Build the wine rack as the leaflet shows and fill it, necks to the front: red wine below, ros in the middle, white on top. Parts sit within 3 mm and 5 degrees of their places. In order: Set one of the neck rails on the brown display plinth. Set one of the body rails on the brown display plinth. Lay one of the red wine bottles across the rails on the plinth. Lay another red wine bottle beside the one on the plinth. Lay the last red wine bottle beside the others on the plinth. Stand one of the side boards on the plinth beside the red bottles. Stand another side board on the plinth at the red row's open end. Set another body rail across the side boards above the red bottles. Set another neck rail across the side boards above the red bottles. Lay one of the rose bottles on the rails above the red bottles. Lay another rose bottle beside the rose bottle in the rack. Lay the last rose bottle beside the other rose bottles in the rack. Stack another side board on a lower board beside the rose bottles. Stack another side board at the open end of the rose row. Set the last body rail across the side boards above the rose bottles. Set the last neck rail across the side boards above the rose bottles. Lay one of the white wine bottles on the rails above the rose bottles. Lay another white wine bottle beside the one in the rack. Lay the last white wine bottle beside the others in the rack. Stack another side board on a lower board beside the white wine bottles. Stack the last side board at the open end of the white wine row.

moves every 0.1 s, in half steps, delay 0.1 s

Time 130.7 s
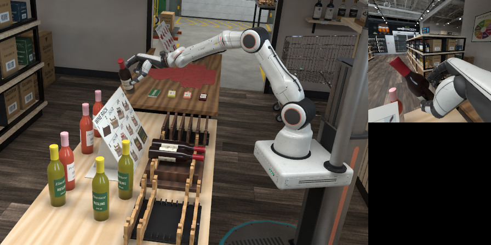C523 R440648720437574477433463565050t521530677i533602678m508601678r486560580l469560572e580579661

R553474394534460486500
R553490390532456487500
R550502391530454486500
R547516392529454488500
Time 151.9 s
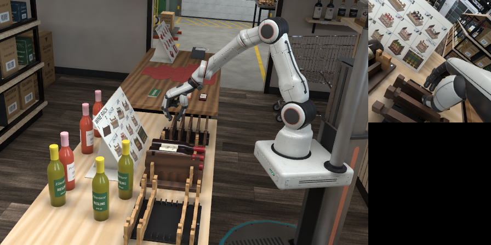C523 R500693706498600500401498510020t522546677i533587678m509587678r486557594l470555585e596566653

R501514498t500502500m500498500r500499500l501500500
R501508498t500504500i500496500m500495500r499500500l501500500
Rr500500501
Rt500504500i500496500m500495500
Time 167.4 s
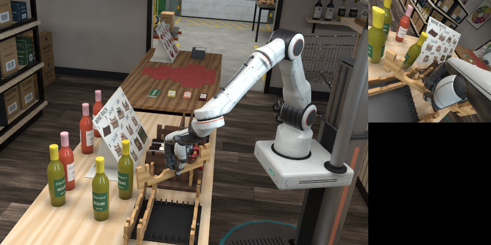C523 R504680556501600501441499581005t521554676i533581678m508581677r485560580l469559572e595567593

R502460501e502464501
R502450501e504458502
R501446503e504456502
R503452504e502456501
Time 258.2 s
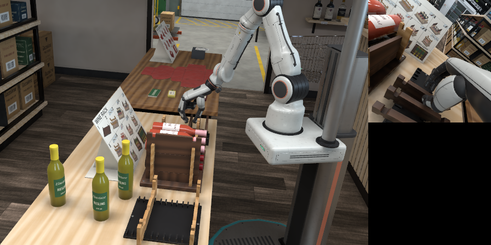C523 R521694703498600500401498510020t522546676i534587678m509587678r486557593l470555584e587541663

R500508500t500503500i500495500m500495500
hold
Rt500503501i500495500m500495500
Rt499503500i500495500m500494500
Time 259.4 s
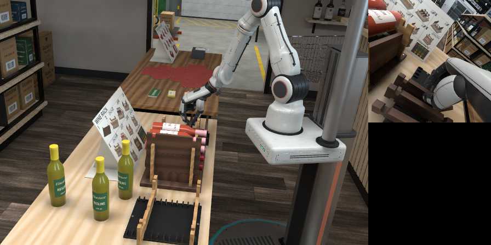C523 R521696703498600500401498510005t522552676i533579678m510579678r486557589l470556580e586543664

R501450498r500501496l500501497
R501446498
R499442497499502497500m502480490r499501496l500501497
R496440495
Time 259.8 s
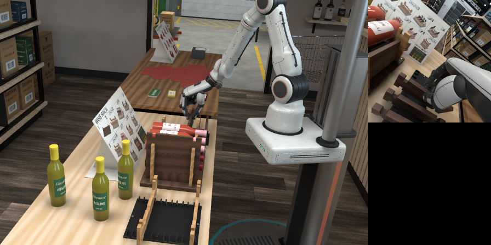C523 R521686703497600501401497510005t521552676i534579678m505579678r486558584l470558576e591538658

R490432493499506497500t504540482r499501497l500501497
R485428490499510497500
R481428485498514499500r500502498l500501499
R481432485498516499500
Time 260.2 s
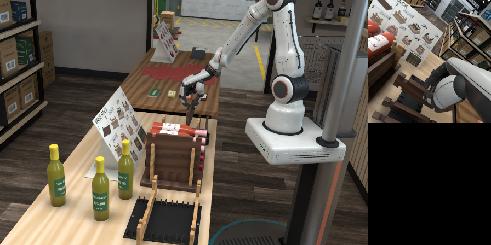C523 R519672702499600500401499515005t522552676i534579678m507579678r486559580l469559573e598533647

R483438485499516497500
R486446484499516497500
R491450482500516500500
R498456483500518500500
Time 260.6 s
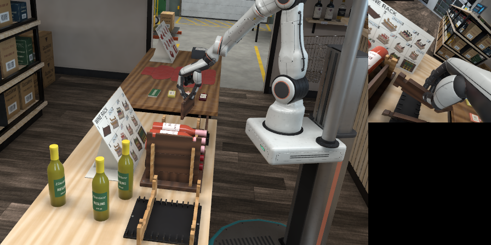C523 R515659699500600500404500527005t522552676i534579678m507579678r486560580l469560572e604530636

R499460484501518498500
R501464485501516498500
R504468484500516500500
R504470484500516500500
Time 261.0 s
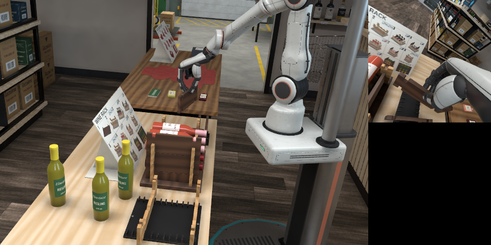C523 R515650695500600501408500540005t522552676i534579678m507579678r486560580l469560572e611528629

R502470483500514500500
R503472481500516500500
R504476479498516499500
R501476480497516501500
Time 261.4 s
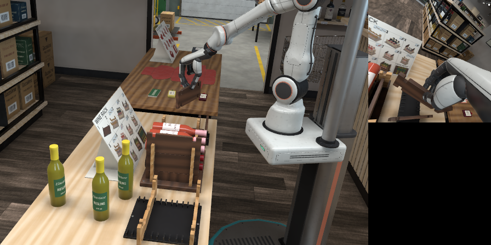C523 R515643691499600501414499551005t522552676i534579678m507579678r486560580l469560572e618528623

R500476482497516501500
R500478482498516499500
R499480481499518497500
R497480480501520498500
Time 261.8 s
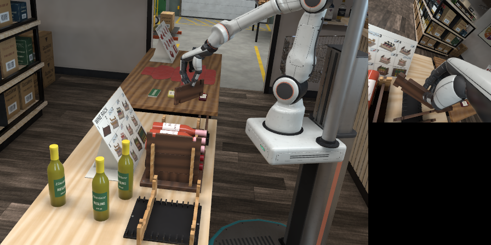C523 R515638687499600499421499561005t522552676i534579678m507579678r486560580l469560572e623529620

R498482478500522500500t502540482i495479491r499501499
R497486476498524499500
R495492475499528497500
R492496471499530497500
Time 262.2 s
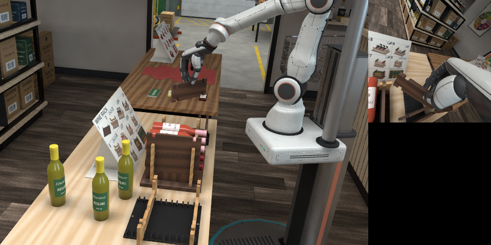C523 R515635682499600499432500574005t522552676i533579678m507579678r485561579l469560572e627529620

R490502463499534497500
R488506458501538498500
R485510451501544498500
R483514446501550498500
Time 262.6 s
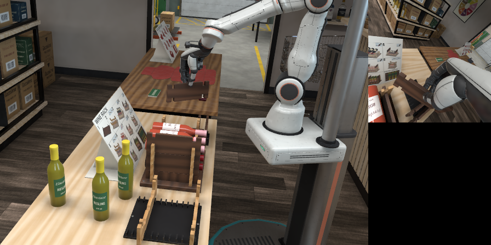C523 R513635675499600500454500589005t521552676i533579678m507579678r485561579l469560572e625529623

R482520443501552498500
R483526442500552500500
R487532446498546499500
R492534455497538496500
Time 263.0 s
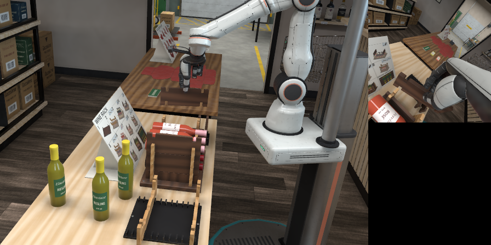C523 R509639663498600502492498600005t521552676i533579678m507579678r485561579l469560572e610528626

R498536474497522496500
R501536489497508496500
R504524497
hold
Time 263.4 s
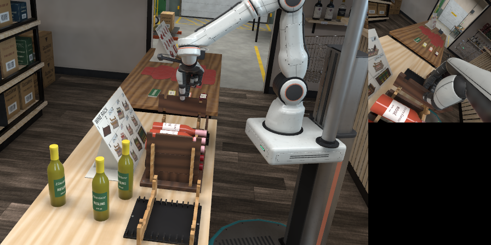C523 R508646656500600503511497599005t521552676i533579678m507579678r485561579l469560572e598530625

hold
hold
Rt502539483
hold
hold
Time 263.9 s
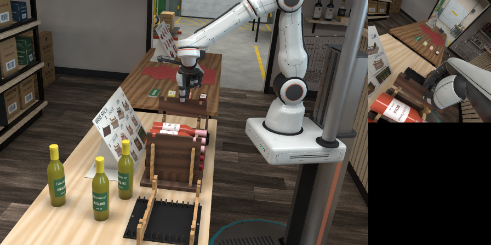C523 R508647656501600502511498599005t521552676i533579678m507579678r485561579l469560572e598530625

R501498503
hold
R502498501
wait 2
R499512502500498500500
R496526503500496500500
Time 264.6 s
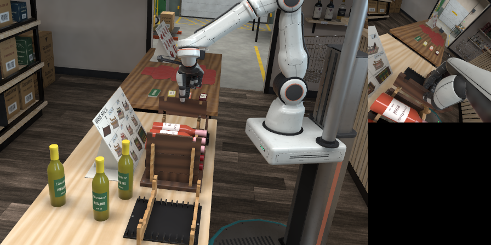C523 R508647656501600502511498599005t521552676i533579678m507579678r485561579l469560572e598530625

R497530501500496500500
R500524500
R503522499t501539483
R502524501
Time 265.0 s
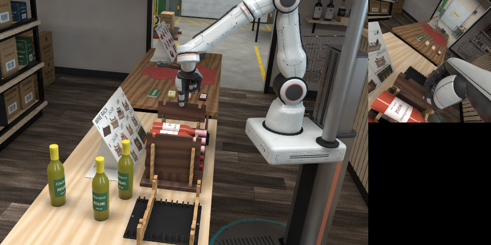C523 R507653657501600502508498600005t521552676i533579678m507579678r485561579l469560572e594531625

R502524501
R502524501
R503524499
R507528499
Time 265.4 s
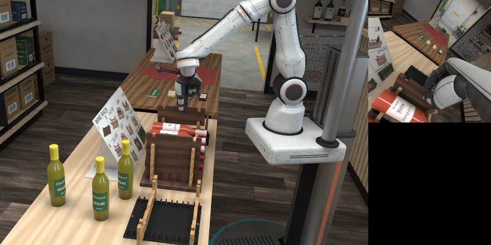C523 R507658657500600502508498600005t521552676i533579678m507579678r485561579l469560572e591531625

R502512501
hold
hold
Rt500520493i498489496m500490495
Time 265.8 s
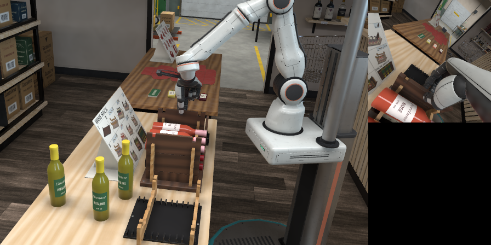C523 R507662657500600502508498600005t521552676i533579678m507579678r485561579l469560572e589532624

Rt501500500i500499500m500499500
Rt500499500i500501500m500501500
Rt500499500i500502500m500502500
Rt500499500i500502500m500502500
Rt500498500i500503500m500503500
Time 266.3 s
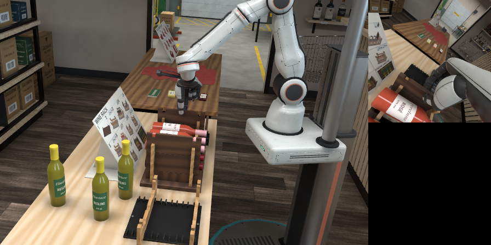C523 R507662657501600502508498600010t521549677i533581678m507581678r485561579l469560572e589532624

Rt500494500i500507500m500507500r500498505l501497503
Rm501506500l500498504
Rt500497500r500498510l501497508
Rr500499507l500499505
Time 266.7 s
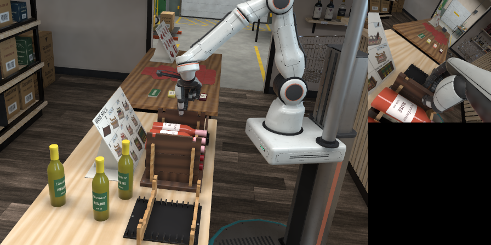C523 R507662657501600502508498600022t521544677i533588678m508587678r485559584l469557576e589532624

R502490501t500501500r500500505
R502472501r500500503l501500502
R501458494502498501500t500502500i501499500r500500503l501500502
R501454485502496501500l501500502
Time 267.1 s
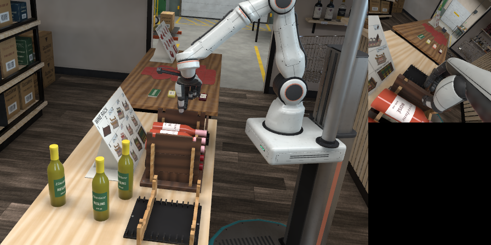C523 R507658657500600502508498600022t521545677i533588678m508588678r486558591l469556581e591532625

R501460464500488500500r500499502l500500502
R499470432501478498500
R499482402503470499500r500499501l501500502
R500492383503462499500l501499501
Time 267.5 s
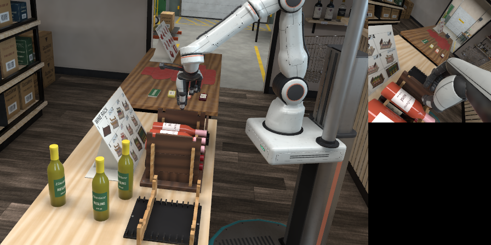C523 R507650645500600504495496600020t521546677i534587678m508588678r486557593l469556583e598530623

R503498377501460498500
R502502375498460499500
R503504377498460499500
R505504378498458499500
